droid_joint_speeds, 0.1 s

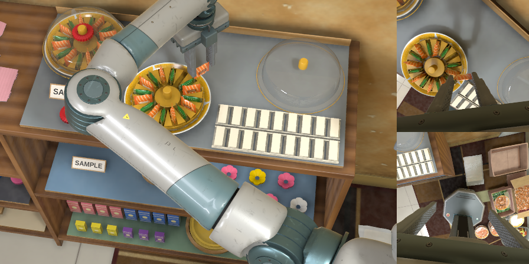R joints 114 5 -67 110 -59 103 -66, 356 65 1145, 0 0 -100, 0 -100 0, 128. L joints -15 102 16 99 102 -88 76, 467 617 951, 0 -1 -100, 90 -44 1, 44. Torso joints 610. Base. Camera -352 167 2213, 44 25 -86, 47 -88 -1

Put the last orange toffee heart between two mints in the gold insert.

[0.00, 0.01, 0.00, 0.01, 0.00, 0.00, 0.00, 0.00, 0.03, -0.03, -0.09, -0.22, -0.04, -0.01, 0.40, 0.68, 0.000, 0.000, 0.000, 0.00]
